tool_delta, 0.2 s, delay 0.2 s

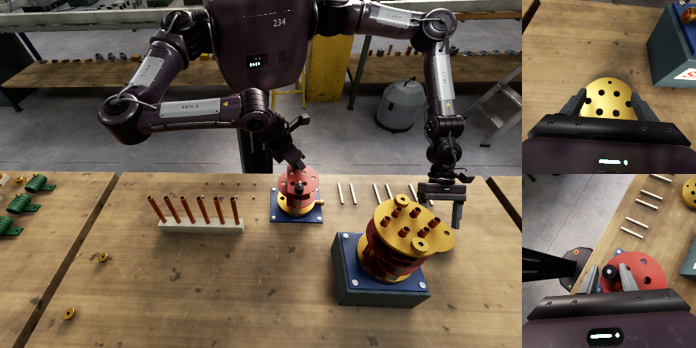R 92 568 556, 44 86 25, 49 1 -87, 38. L 498 670 382, -5 70 -71, -100 0 8, 82. Base. Camera 736, -3 75 67, 100 4 0

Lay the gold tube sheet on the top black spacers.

R491502476500500501500 L500500500500500500500 B500500500
